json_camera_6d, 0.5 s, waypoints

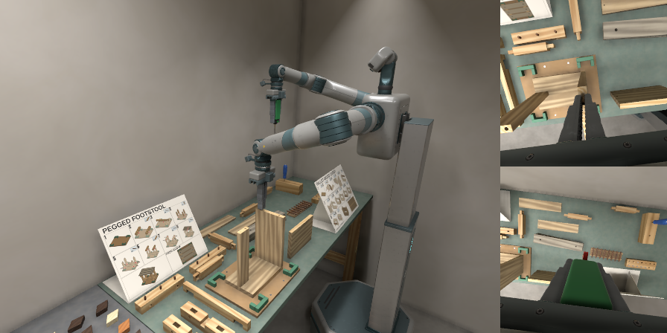R 138 -255 1585, -2 95 30, 61 -23 76, 42. L 49 169 1231, -1 95 30, 59 -24 77, 6. Base. Camera 823, 1 -95 -31
{"right": {"position": [0.138, -0.255, 1.585], "rotation": [-0.789, -0.199, 0.581, 0.614, -0.228, 0.756], "gripper": 0.042}, "left": {"position": [0.049, 0.169, 1.231], "rotation": [-0.805, -0.191, 0.562, 0.593, -0.235, 0.770], "gripper": 0.006}, "base": [0.000, 0.000, 0.000]}

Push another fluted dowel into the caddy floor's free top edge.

{"right": {"position": [0.137, -0.256, 1.584], "rotation": [-0.789, -0.199, 0.581, 0.614, -0.228, 0.756], "gripper": 0.032}, "left": {"position": [0.049, 0.164, 1.230], "rotation": [-0.804, -0.187, 0.564, 0.594, -0.234, 0.770], "gripper": 0.021}, "base": [-0.001, 0.000, 0.000]}
